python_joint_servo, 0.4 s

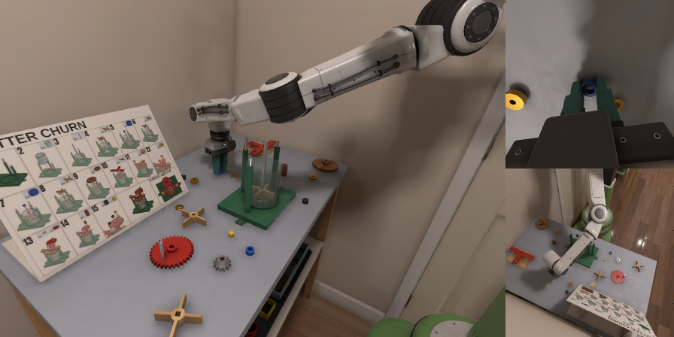R joints -40 63 92 55 -68 -74 -4, 893 62 21, 0 1 -100, -24 -97 0, 21. Torso joints 579. Base. Camera 359 724 472, 45 -76 -46, -84 -53 6
arm.servo_j([-0.705, 1.103, 1.600, 0.957, -1.189, -1.290, -0.071])
arm.gripper.move(0.021)
torso.move(0.579)
base.move(0.000, 0.000, 0.000)

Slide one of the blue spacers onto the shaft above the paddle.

arm.servo_j([-0.830, 1.210, 1.619, 1.230, -1.240, -1.414, -0.191])
arm.gripper.move(0.000)
